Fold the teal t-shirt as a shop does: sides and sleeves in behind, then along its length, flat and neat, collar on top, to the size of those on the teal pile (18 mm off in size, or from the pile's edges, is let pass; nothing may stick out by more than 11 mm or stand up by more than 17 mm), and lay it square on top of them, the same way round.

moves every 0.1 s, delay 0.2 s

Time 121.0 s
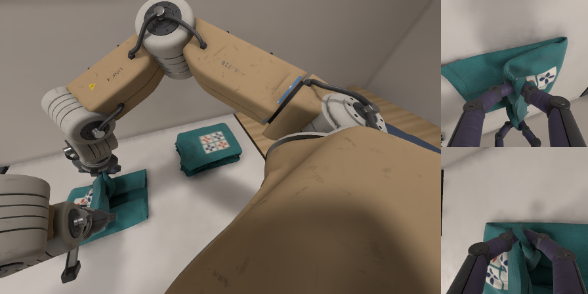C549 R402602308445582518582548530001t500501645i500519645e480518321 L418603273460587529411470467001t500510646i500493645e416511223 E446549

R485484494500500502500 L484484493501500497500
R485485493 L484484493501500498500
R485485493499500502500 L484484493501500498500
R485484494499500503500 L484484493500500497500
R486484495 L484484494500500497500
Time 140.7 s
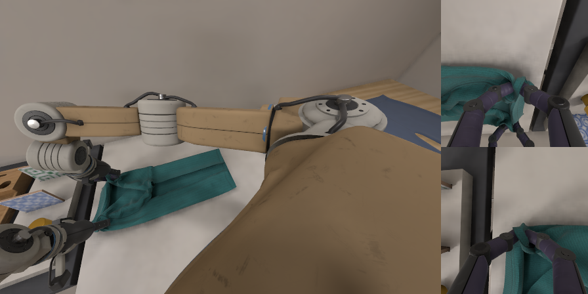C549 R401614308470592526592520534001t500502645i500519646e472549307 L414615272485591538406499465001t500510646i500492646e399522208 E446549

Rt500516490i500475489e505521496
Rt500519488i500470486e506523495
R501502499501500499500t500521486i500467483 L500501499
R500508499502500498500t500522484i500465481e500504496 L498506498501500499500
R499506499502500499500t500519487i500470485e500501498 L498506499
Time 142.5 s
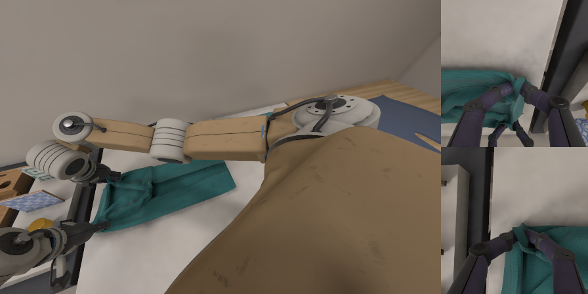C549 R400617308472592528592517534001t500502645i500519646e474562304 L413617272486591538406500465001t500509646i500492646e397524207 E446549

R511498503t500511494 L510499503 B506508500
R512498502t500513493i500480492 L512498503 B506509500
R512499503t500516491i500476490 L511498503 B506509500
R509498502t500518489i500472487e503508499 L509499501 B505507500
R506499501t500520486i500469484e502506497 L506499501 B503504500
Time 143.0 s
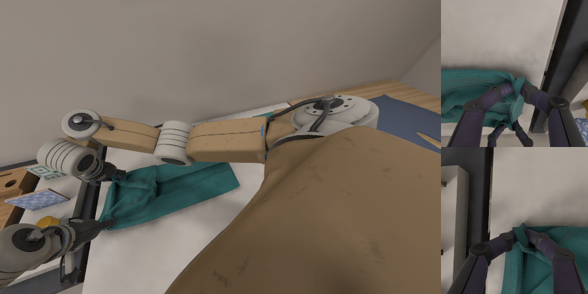C549 R404617310472592528592518535001t500502645i500519646e476565305 L417617273486591538406500465001t500509646i500492646e399524210 E446549

Rt500523484i500465481e501502499
Rt500521486i500467483
Rt500515491i500475490
Rt500509495i500484495
hold
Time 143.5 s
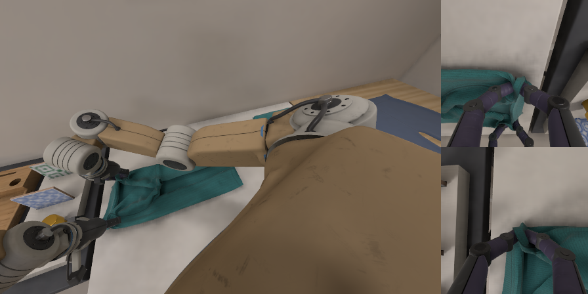C549 R406617311472592528592518534000t500502645i500519645e477568304 L419617274486591539406500465001t500509646i500492646e401524212 E446549

hold
Ri500484494
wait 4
R502498498499499504500e506511500
R503497499497499507500e512523498
R504497501496500509500t500511493i500482493e515527499
R504497502495500510500t500514492i500478491e517526501
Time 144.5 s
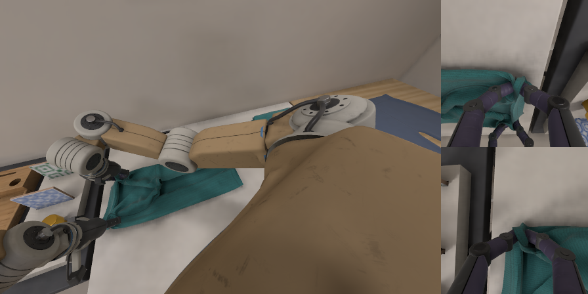C549 R406616310469591526591521535001t500502645i500519646e478570304 L419617274486591538406500465001t500509646i500492646e401524212 E446549

R504497501494500512500t500516490i500475489e520525505
R504496500494500513500t500519488i500472486e522523507
R503496500495499512500t500521486i500468484e521521509
R503497501495499511500t500523484i500465481e522519511
R503498501496500510500
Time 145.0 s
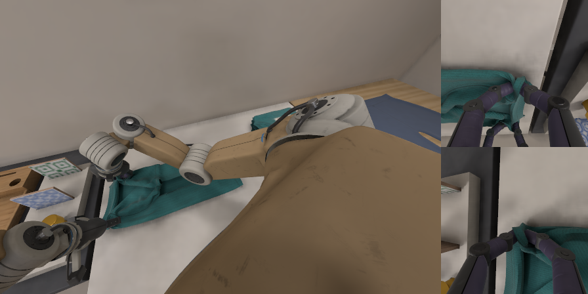C549 R407616311451585517585542532000t500502645i500519645e487584303 L419617274486591538406500465001t500509646i500492646e400524212 E446549

R502497500497500508500i500466482
R502498500498499505500
Rt500521486i500469484
Rt500515491i500477491
Rt500510495i500485495
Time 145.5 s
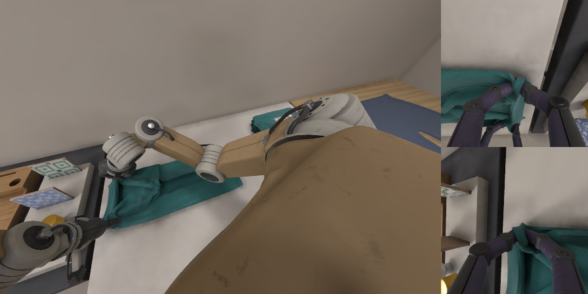C549 R407615311439579512578555530000t500502645i500518645e496591308 L419617274486591538406500465001t500509646i500492646e400524212 E446549

hold
hold
R501498498
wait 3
R500497499e497495506
Re496487518
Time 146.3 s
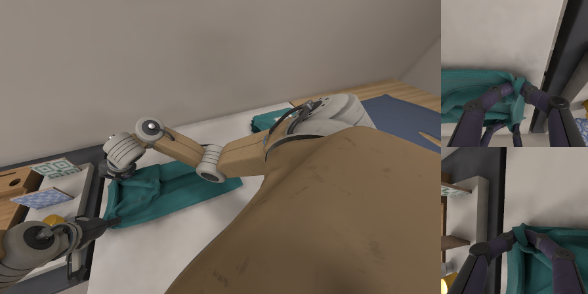C549 R407615311439579512578556530001t500501645i500519646e496591308 L419617274486591538406500465001t500509646i500492646e400524212 E446549

Re496481528
Rt500512493i500483493e497477531
Rt500514491i500479491e497474531
Rt500517490i500475489e497471530
Rt500519488i500472487e497470527
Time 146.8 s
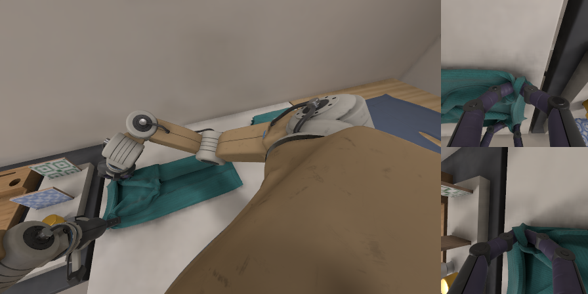C549 R406615310439578512578556530001t500501645i500519646e495584318 L419617274486591538406500465001t500509646i500492646e400524212 E446549

Rt500521486i500469484e496468523
Rt500523484i500465481e496466521
R501498499e495465517
Ri500466482e494464514
Re493463510
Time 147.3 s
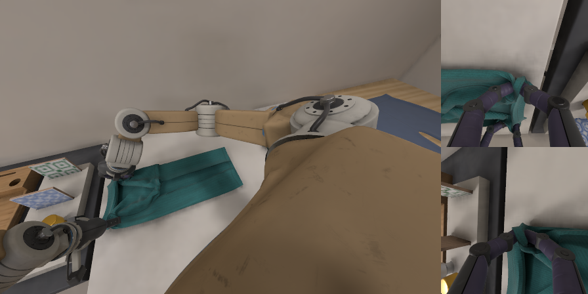C549 R407615310439578512578556530000t500502645i500518645e494568332 L419617274486591538406500465001t500509646i500492646e400524212 E446549

R501498499499500499500e493463507
R501498499e492462503
Re492463500
Re491463496
Rt500518489i500473488e490463492
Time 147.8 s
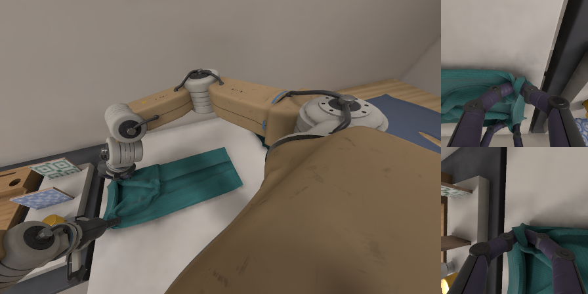C549 R407615310439579512578556529000t500502645i500518645e490549337 L419617274486591538406500465001t500509646i500492646e400524212 E446549

Rt500514491i500478491e492473492
Rt500512493i500482493
Rt500510495i500485495
hold
hold
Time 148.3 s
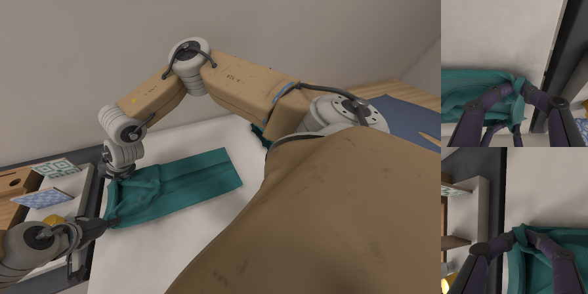C549 R407615310440579512578555529001t500501645i500519645e487533334 L419617274486591538406500465001t500509646i500492646e400524212 E446549

R502499500t500510494
R504499501 L503498500 B501502500
R506498501 L507499501 B503505500
R508498501 L509499502 B505507500
R510499503 L510499503 B507509500
R512499504 L512499503 B507510500
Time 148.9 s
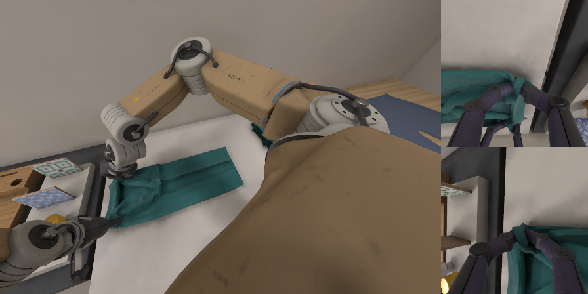C549 R408615311440579511578555529001t500501645i500519646e488533335 L421617275486591538406500466001t500509646i500492646e401524213 E446549

R512498503 L512499503 B507510500
R512498503 L512498503 B507510500
R510499502 L510498503 B506509500
R507499501 L507499501 B504506500
R504498501 L504499500 B503504500
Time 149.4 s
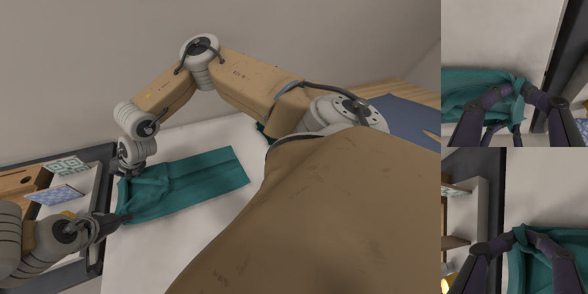C549 R414615313440579512578555529001t500501645i500519646e492533339 L427617277486591538406500465001t500509646i500492646e405524218 E446549

R503498500
hold
hold
hold
hold
